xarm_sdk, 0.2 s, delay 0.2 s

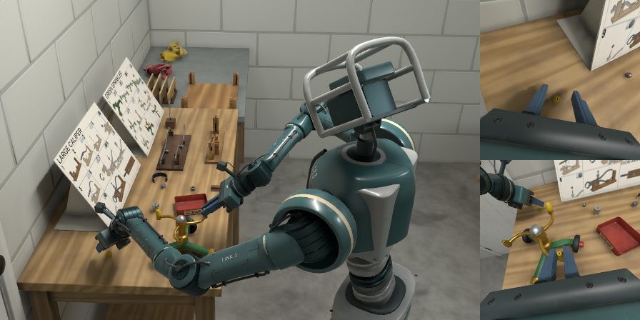R 498 -15 122, 66 38 -64, 51 -86 1, 14. L 712 200 44, 62 -12 -77, -19 -98 0, 46. Base. Camera -317 1109 1111, 45 -73 -51, -85 -53 1
right.set_servo_cartesian([498.4, -14.8, 122.3, 179.4, -50.2, 30.8])
right.set_gripper_position(108)
left.set_servo_cartesian([712.1, 199.7, 43.5, -179.9, -39.3, -10.8])
left.set_gripper_position(358)
base.move(0.0, 0.0, 0.0)

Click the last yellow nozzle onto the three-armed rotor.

right.set_servo_cartesian([498.4, -14.7, 122.3, 179.4, -50.2, 30.8])
right.set_gripper_position(53)
left.set_servo_cartesian([711.1, 200.1, 37.9, -179.8, -39.3, -10.9])
left.set_gripper_position(335)
base.move(0.1, -0.2, 0.0)
